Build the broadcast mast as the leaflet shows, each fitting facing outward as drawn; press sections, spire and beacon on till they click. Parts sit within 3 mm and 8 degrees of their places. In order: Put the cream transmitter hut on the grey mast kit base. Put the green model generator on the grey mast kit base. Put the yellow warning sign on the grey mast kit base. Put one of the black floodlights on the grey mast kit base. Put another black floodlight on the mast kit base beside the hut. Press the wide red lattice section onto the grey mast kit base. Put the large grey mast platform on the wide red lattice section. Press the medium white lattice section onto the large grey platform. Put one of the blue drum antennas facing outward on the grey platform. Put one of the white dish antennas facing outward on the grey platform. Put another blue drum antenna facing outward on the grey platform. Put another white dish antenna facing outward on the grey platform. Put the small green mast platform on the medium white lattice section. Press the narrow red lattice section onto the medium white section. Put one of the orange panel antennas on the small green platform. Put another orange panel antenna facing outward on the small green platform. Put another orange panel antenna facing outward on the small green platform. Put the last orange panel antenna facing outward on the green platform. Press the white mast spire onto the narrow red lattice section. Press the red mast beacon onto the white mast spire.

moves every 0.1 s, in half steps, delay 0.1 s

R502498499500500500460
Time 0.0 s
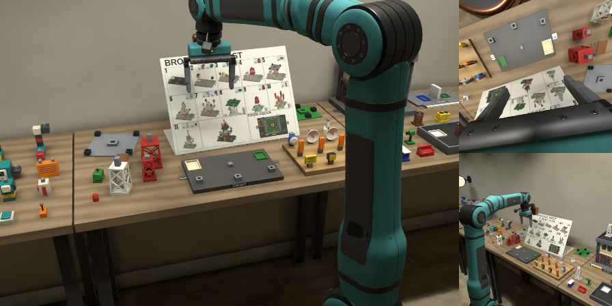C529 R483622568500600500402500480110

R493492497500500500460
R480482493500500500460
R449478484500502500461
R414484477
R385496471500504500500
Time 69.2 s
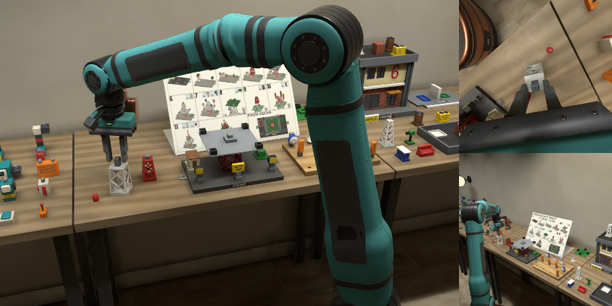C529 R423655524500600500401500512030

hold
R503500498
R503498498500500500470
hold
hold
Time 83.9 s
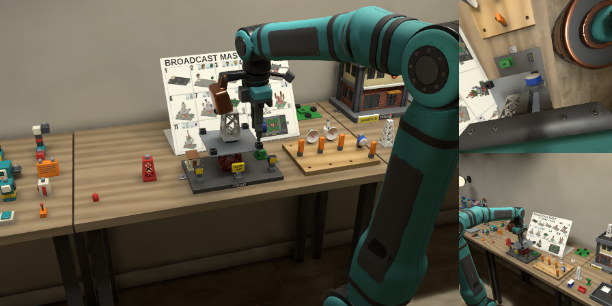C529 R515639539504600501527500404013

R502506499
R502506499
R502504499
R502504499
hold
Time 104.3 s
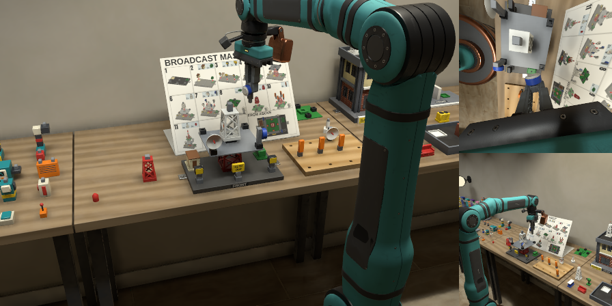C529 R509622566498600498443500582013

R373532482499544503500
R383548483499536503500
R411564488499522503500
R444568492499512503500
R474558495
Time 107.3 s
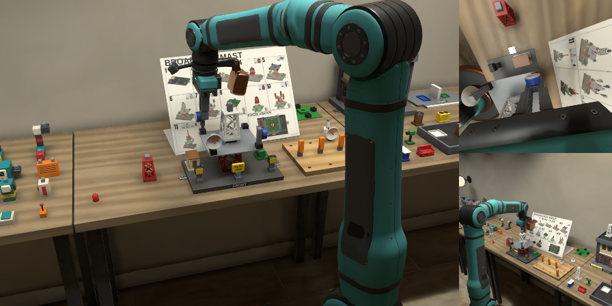C529 R478641562496600499474500596013

hold
R502504499
R502506499
R502508499
R502510499
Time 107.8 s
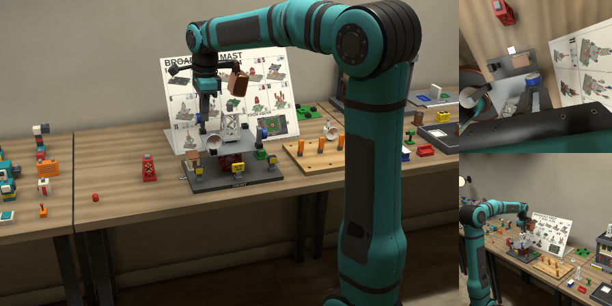C529 R478642562496600499474500596013

R502508499
hold
hold
hold
R502498499500500500513
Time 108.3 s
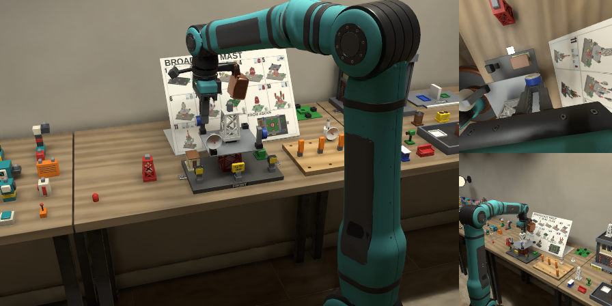C529 R478644562496600499474500596013

hold
hold
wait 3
R503478498
R503456498
R504420500
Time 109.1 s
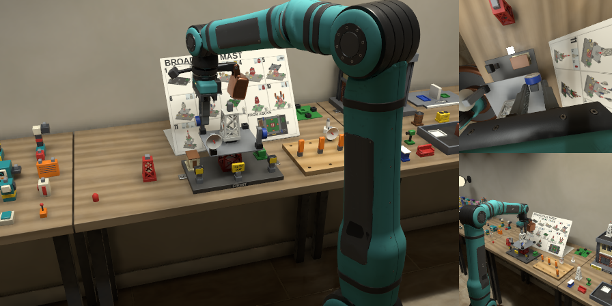C529 R478643562496600499473500596026

R513402502500502500500
R552424513500512500500
R595466527500526500503
R622504537499542498500
R626520539501556497500
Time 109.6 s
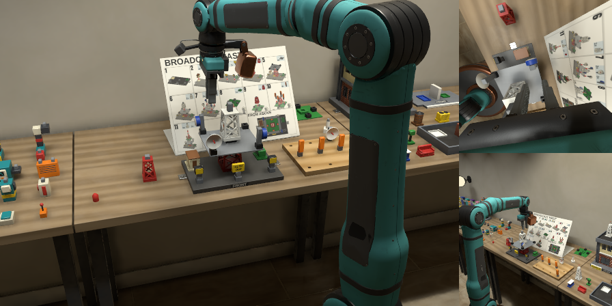C529 R486628565496600499480500598029

R624526536501564497500
R624528536501566497500
R623530534501566497500
R622532537501566497500
R621534535501566497500
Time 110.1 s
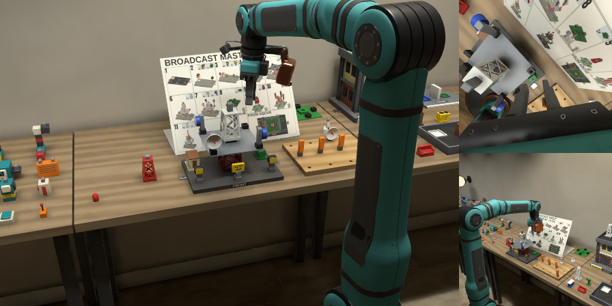C529 R514634573497600500528500596029

R621534535499566498500
R621536535498566497500
R621538535498566497500
R621538535498566497500
R618540534499566498500
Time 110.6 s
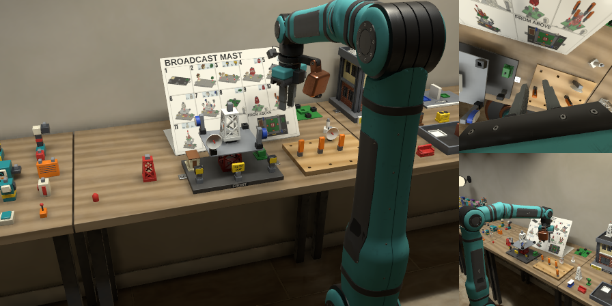C529 R542642581499600500572501569029

R617540533499562498500
R614544532501554497500
R602544530501536497500
R583540523499520498500
R556534516
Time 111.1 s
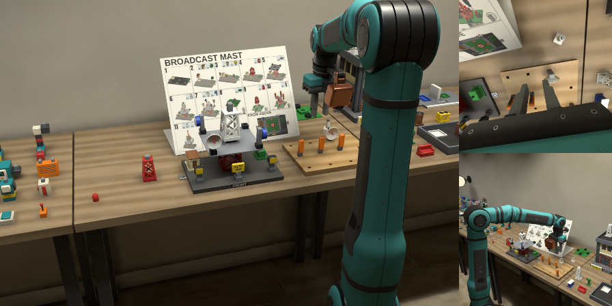C529 R568652589499600500595501531029

R533526508
R513514502
hold
R499498498502500499500
hold
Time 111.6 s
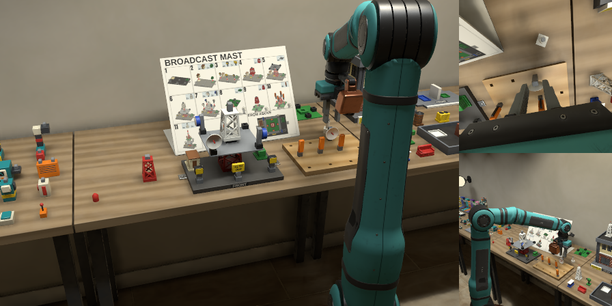C529 R576658591499600499596501528029

hold
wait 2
R496498498
hold
R496498498
hold
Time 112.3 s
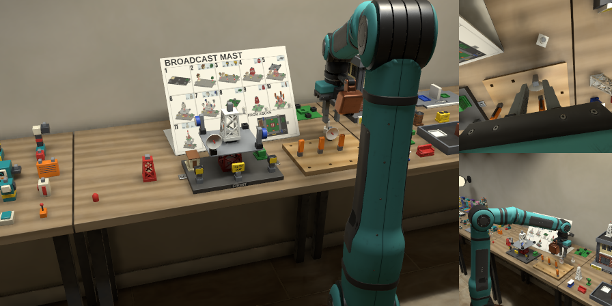C529 R576658591500600500596500528029

hold
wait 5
R500508500
R500522500500502500500
R500536500
R499540498
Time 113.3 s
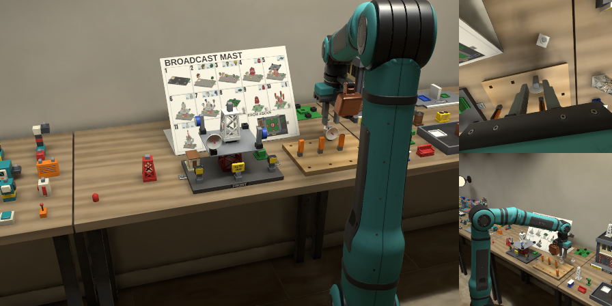C529 R576660592500600500596500527029

R499534498
R499526498
R499514498
R499506498
R499500498
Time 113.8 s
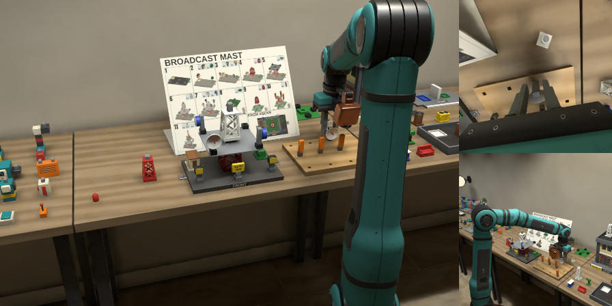C529 R576667592500600500596500527029

hold
R499498498500500500471
hold
hold
hold
hold
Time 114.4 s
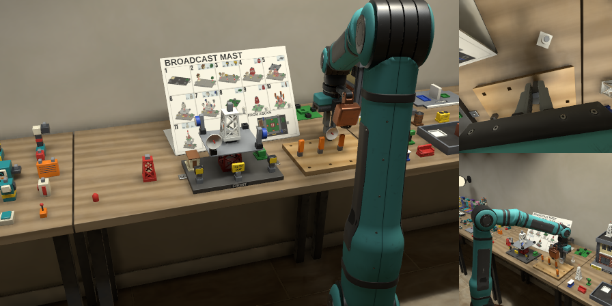C529 R575667592500600500596500527013

hold
R499478498
R499454498500494500500
R496422498502476499500
R493404497502456499500
R490400494500434500500
R485406495500420500500
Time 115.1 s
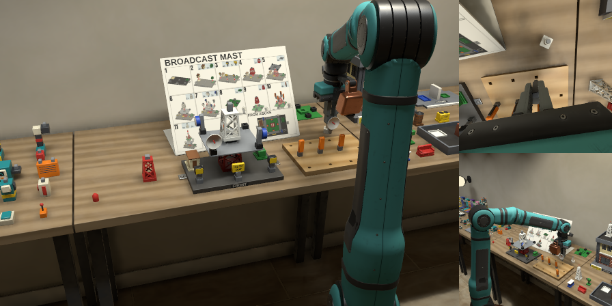C529 R575656591500600500592500540013

R479414492500412500500
R473418490502410499500
R466422485500410500500
R458428483500410500500
R448436480500410500500
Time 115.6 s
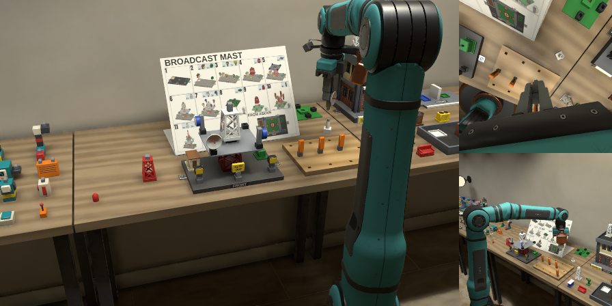C529 R570636590500600500546500589013

R438446479500410500500
R431458474501410502500
R425468472501410502500
R423478472501410502500
R421488473500410500500
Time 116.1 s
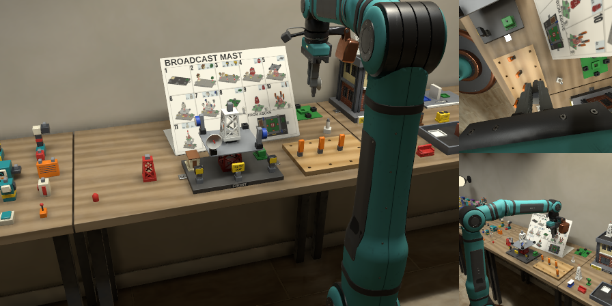C529 R556625585500600500476500597013

R420498471500410500500
R422504470501410502500
R422508470501410502500
R424514471499410503500
R423518472498410501500
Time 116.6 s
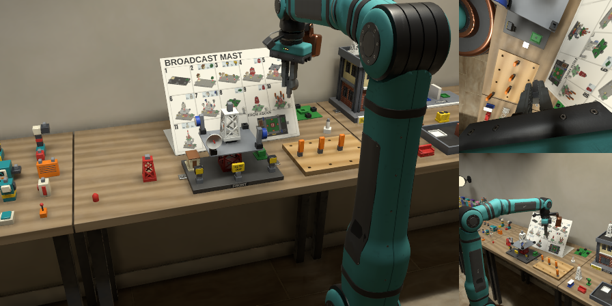C529 R538624579500600500418500557013

R423522472498412501500
R420528471501414502500
R419534469501418502500
R421540468501438502500
R428542473499462503500
